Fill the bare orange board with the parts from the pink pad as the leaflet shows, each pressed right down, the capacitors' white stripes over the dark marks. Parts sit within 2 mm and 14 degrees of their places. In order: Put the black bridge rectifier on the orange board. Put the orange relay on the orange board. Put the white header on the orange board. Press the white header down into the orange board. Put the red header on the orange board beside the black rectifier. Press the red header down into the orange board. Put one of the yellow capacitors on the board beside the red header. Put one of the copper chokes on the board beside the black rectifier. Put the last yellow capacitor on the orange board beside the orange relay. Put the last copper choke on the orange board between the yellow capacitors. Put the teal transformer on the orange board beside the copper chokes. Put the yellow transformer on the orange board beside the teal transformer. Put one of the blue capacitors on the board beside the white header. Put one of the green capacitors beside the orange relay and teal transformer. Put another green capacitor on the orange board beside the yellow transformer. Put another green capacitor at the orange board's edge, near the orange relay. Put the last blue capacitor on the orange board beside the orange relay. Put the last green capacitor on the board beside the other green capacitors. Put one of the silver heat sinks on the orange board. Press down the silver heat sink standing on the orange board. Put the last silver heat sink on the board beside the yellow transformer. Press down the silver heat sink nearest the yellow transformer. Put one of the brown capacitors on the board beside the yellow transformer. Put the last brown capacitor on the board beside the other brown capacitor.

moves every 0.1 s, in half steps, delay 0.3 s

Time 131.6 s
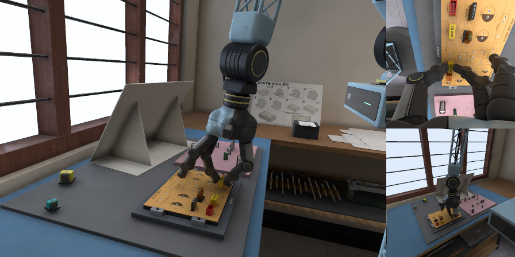C513 R520561399492600502405492531007t500484676i530595676m500514678r470595676e555380406

Rm500490496
R500500500502500501500t500507497
hold
R500502500501500503500t500506498m500491497
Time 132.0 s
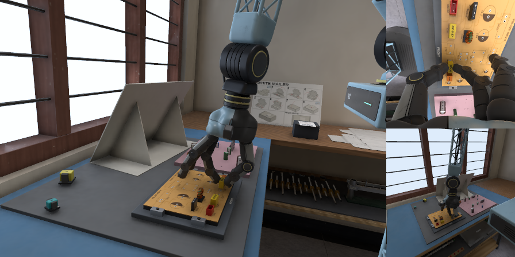C513 R520561399492600502405492531007t500483676i530595676m500514678r470595676e555380405

R501504503
R501506503
R501508503
R499506502m500492497
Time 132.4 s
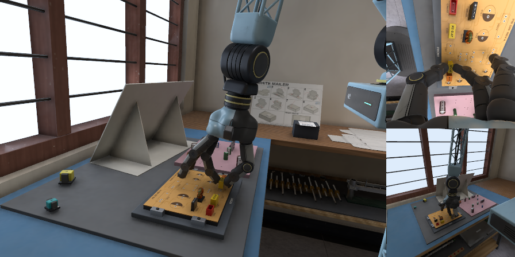C513 R520562399491600503405490530007t500484676i530595676m500514678r470595676e555380403

R500504500t500505498
Rm500493497r500501500
Ri500501500r500502499
Ri500502499r500502499
